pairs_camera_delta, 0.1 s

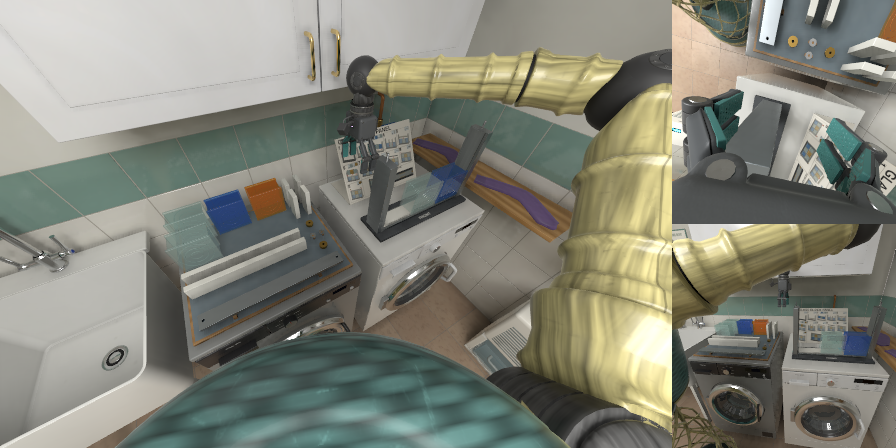R 70 -199 715, 1 70 71, -47 -63 62, 102. Base. Head -8 48. Camera 1591, 0 -67 -75

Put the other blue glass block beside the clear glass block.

position x=-47 y=+26 z=+16 rotation rx=+1.5 ry=-1.7 rz=+1.4 grip=+3 | head pan=+0.0 tilt=-0.1
